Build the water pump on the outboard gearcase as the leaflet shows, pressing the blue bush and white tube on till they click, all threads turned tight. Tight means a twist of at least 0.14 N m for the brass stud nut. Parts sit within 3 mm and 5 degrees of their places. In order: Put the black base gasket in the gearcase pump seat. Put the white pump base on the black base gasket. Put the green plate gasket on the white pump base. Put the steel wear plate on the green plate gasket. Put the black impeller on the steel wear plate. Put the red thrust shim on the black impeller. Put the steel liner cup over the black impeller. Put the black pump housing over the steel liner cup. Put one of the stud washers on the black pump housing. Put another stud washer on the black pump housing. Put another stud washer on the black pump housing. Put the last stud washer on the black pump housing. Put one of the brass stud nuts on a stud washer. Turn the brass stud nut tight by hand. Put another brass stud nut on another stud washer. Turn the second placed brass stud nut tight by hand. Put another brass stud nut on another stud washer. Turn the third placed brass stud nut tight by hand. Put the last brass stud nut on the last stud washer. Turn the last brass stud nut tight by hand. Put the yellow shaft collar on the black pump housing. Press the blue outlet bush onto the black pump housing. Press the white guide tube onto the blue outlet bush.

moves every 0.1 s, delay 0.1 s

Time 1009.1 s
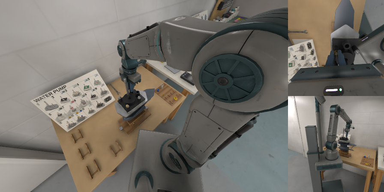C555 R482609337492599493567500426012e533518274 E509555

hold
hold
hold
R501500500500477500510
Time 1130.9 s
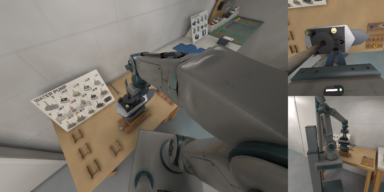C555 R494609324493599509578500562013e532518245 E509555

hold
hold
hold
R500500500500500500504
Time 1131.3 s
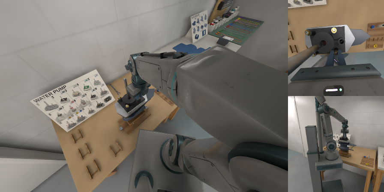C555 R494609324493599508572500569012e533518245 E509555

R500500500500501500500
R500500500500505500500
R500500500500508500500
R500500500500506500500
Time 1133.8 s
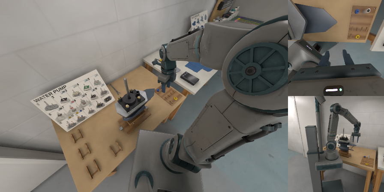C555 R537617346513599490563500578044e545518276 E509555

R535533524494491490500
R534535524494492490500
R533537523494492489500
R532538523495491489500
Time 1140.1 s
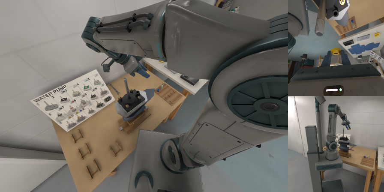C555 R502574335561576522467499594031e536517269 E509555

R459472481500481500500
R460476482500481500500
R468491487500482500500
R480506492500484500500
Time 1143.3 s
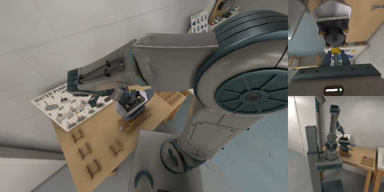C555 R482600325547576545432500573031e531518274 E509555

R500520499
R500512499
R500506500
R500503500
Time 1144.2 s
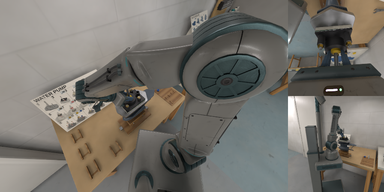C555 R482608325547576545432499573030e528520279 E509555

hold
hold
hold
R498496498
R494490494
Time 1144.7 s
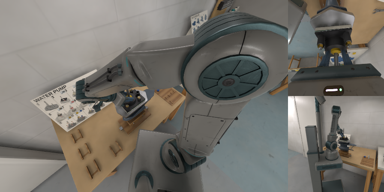C555 R482608325546577545432499573037e528520279 E509555

R489482489
R485475486
R480470492
R474468507e490505518
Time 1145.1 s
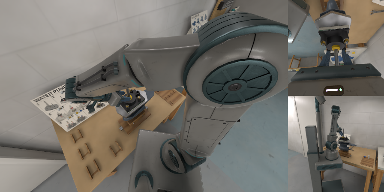C555 R477601321546577545432499573037e528519277 E509555

R475474526
R482485542
R491497551
R498507554
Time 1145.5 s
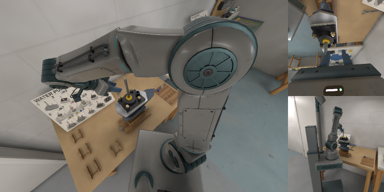C555 R468591330546577544432499573037e523522286 E509555

R505515553499500501500
R512521548496500504500
R520526542494500507500
R526530536494500508500
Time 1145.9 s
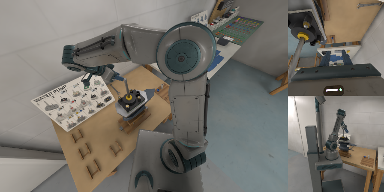C555 R469596352545579542432500573037e522527297 E509555

R530531532494500508500
R532532528493499508500
R533533525493499508500
R535533523493500508500e524505514
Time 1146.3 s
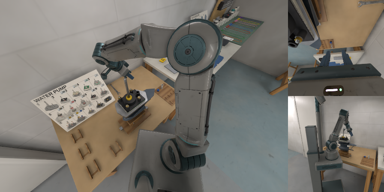C555 R481609366536587534432500573037e530528302 E509555

R535534522493500508500
R536534521493500508500
R537533519493500508500
R537533519493500508500
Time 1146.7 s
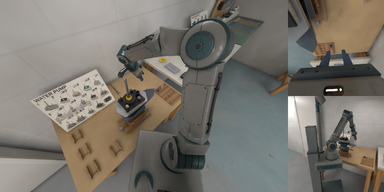C555 R496624375525594524432500573037e540530309 E509555

R537533519493500507500
R537534518493500507500
R537534518493500508500
R537534518493500508500
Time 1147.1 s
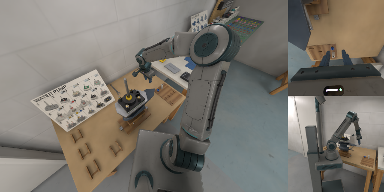C555 R511638383515598514432500573037e551536317 E509555

R536535518493500508500
R535536517493500508500
R532538516495500506500
R526540513497500504500
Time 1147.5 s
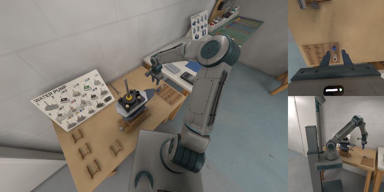C555 R527653391503600503432500573037e564547327 E509555

R516538508
R508531504e507520513
R501520501
hold
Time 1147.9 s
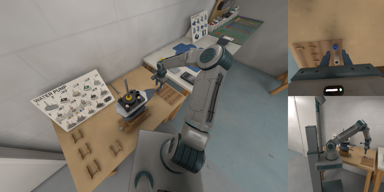C555 R534669395500600500432500573037e570558334 E509555

hold
hold
hold
R501503499500500500486
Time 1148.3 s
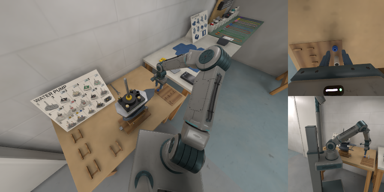C555 R534671395500600500432500573037e570559335 E509555

R501506499
R501510498
R501512498
R501512499
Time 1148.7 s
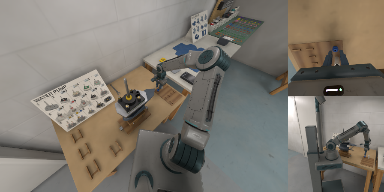C555 R534673394500600500432500573023e571560335 E509555

R500510499
R500507500
R500506500
R500504500
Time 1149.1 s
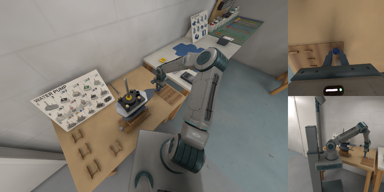C555 R535677394500600500432500573023e570562337 E509555

R500503500
hold
hold
hold
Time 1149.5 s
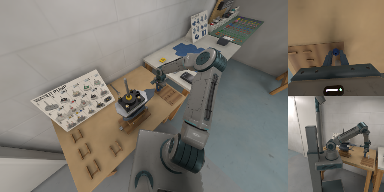C555 R535679394500600500432500573023e570563337 E509555

R500500500500500500485
hold
hold
hold
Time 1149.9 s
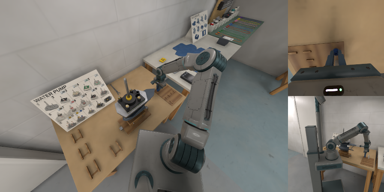C555 R535679394500600500432500573013e570563337 E509555

hold
R500500500500500500495
R500500500500500500504
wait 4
R500491500
R500481499
R498471497
R495465494
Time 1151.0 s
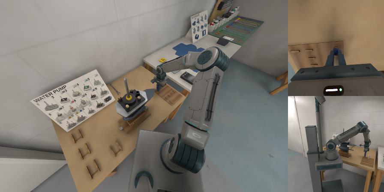C555 R535674394500600501432500573013e570561336 E509555

R490459488500503500500
R485457481500506500500
R481458477499508500500
R480459477499510500500
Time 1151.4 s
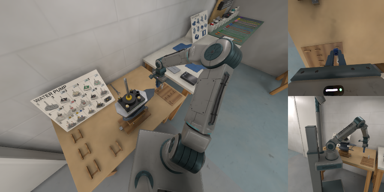C555 R530657388500600501436499577013e569549328 E509555

R480460477499511500500
R479460476500510500500
R479460475500510500500
R479460475500511500500
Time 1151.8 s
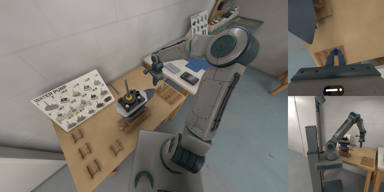C555 R521640378500600501448499585013e563537316 E509555

R479461474499511500500
R479462473499510500500
R479464472499510501500
R479465470500511500500
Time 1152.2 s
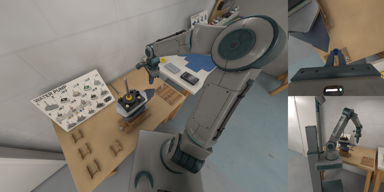C555 R512623367500600501462499593013e556527302 E509555

R479466468500511500500
R479467466500510500500
R480468465499510500500
R481470465499510500500
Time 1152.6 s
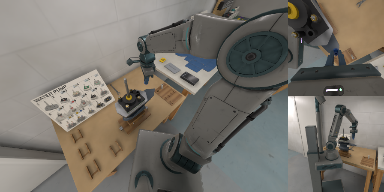C555 R503609353500600501477499597013e548520284 E509555

R480472463499510500500
R479477463500510500500
R481492471500509500500
R485507482499507500500
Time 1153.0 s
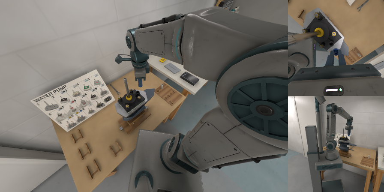C555 R495598338500600501492499600013e537517265 E509555

R492515492
R496514497500501501500
R498508499
hold
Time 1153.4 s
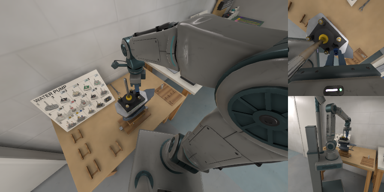C555 R492603334500600501497499600013e536517263 E509555

hold
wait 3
R501500501
hold
hold
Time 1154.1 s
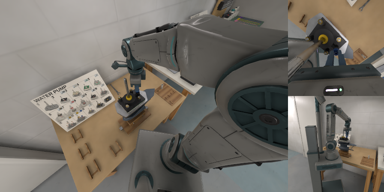C555 R492604334500600501497499600013e537517264 E509555

hold
R500500500500500500490
R500501500
R500503500
R500503500
R500502500
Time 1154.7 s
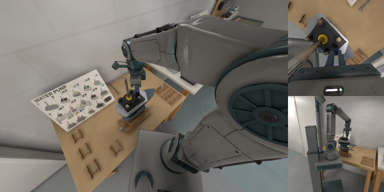C555 R492605334500600501497499600012e537517264 E509555

R500502500
R500503500
R500503500
R500503500
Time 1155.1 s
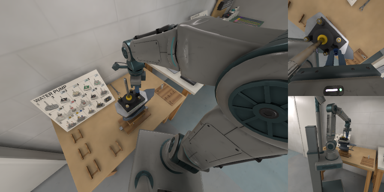C555 R492606335500600501497499600012e537517265 E509555

R500503500
R501503500
R500503500
R500502500
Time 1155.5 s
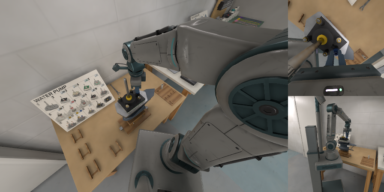C555 R492607334500600501497499600012e537517266 E509555

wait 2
R500502500
R500504500
R500506500
R500508500
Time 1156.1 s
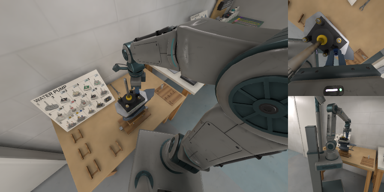C555 R492607335500600501497499600012e537517266 E509555

R500510500
R500511501
hold
hold
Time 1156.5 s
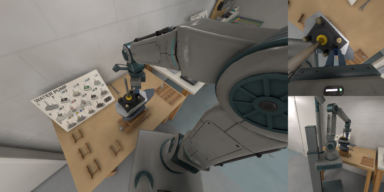C555 R491608335500600501497499600012e538517267 E509555

R500509500
R500506500
R500503500
R500500500
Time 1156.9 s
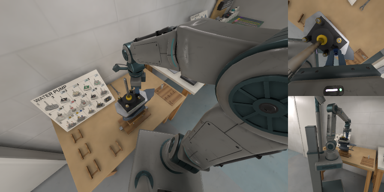C555 R492607335500600501497499600012e538517266 E509555

R500499500
hold
R500498501
hold
hold
